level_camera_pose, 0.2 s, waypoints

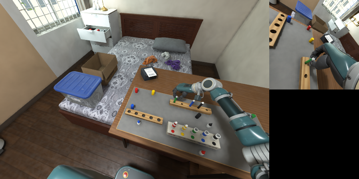R 293 565 427, -5 100 6, -74 -8 67, 8, tips 15 35 125, 24 58 126, 6 58 125, -10 40 66, -22 39 59. Base. Camera 1446, 0 75 66, 100 0 0
R573641357495600506426492567008t500500500i500500500m500500500r500500500l500500500 B500500500

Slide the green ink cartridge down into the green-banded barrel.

R574631354494600505426492567000t502517494i498492496m499493497r500500497l501500497
